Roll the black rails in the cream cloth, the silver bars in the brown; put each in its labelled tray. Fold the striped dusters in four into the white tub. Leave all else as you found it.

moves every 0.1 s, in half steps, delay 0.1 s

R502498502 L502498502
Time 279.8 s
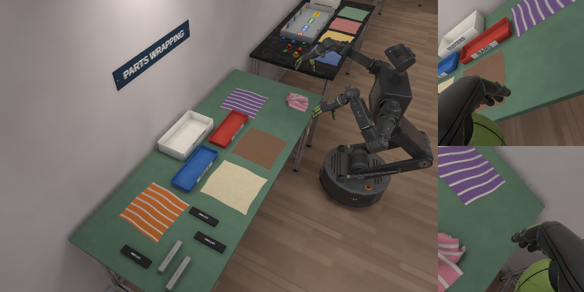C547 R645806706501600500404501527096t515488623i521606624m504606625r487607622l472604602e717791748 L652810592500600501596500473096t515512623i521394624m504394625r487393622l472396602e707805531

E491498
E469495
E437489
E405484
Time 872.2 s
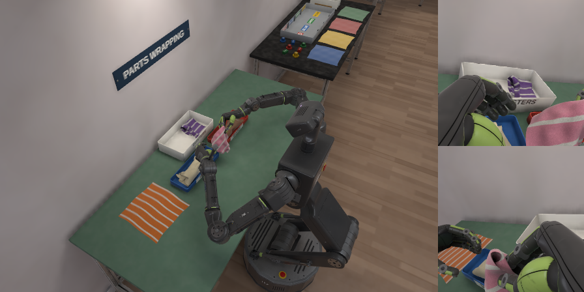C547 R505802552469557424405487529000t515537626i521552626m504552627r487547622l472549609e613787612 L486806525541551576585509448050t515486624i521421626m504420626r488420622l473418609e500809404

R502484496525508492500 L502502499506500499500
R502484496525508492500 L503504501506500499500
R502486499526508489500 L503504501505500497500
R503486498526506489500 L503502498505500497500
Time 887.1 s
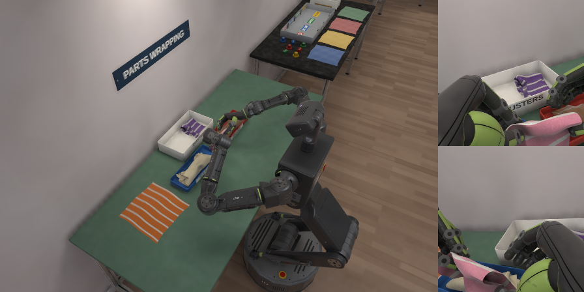C547 R505805556452557433413483547036t515521624i521572625m504572625r487573622l473575609e616789612 L493799539518584552581518443000t515464625i521450625m504453626r487453622l472451609e488792429

R501496497500502500500
R501496497
hold
R501496494
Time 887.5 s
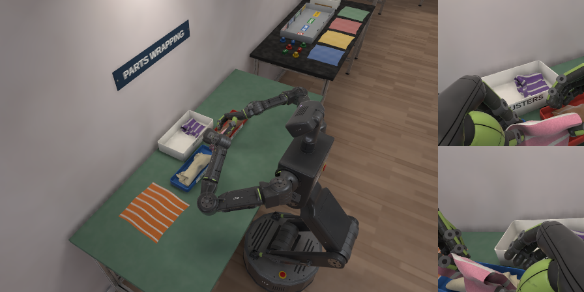C547 R505805556452557434414483548036t515521624i521572625m504572625r487573622l473575609e616789612 L493799539518584552581518443000t515464625i521450625m504453626r487453622l472451609e488792429

hold
hold
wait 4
R501496497
hold
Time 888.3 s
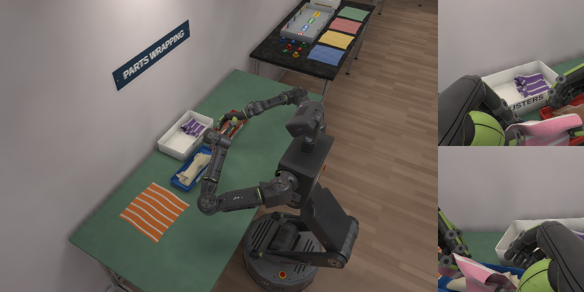C547 R505804555452557433414483548036t515521624i521572625m504572625r487573622l473575609e616789612 L493799539518584552581518443000t515464625i521450625m504453626r487453622l472451609e488792429

hold
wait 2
R504498495502500496500
R509496492505502492500
R512496488508504490500
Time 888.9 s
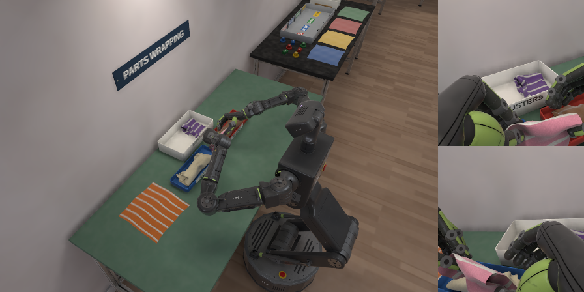C547 R505804555452558434414484548036t515521624i521572625m504572625r487573622l473575609e615789612 L493799539518584552581518443000t515464625i521450625m504453626r487453622l472451609e488792429

R511494487511504487500e483472499
R509492488511504484500 Le500494500
R507492489513504483500
R502492487514504484500
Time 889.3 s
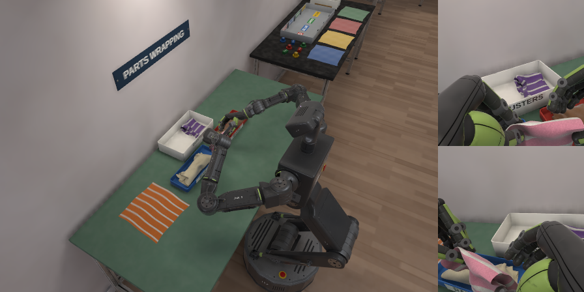C547 R507804553457567439414489549036t515521624i521572625m504572625r487573622l473575609e613784612 L494799539518584552581517443000t515464625i521450625m504453626r487453622l472451609e488792429

R499492487512504485500
R498490485512504485500
R498488485512504485500
R497488488509504488500
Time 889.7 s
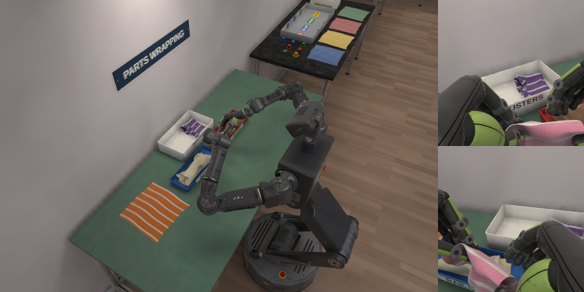C547 R507803551463577448414494551036t515521624i521572625m504572625r487573622l473575609e606778611 L493799539518584552581517444000t515464625i521450625m504453626r487453622l472451609e488792429

R498490492506502491500
R499494494
hold
R503498498
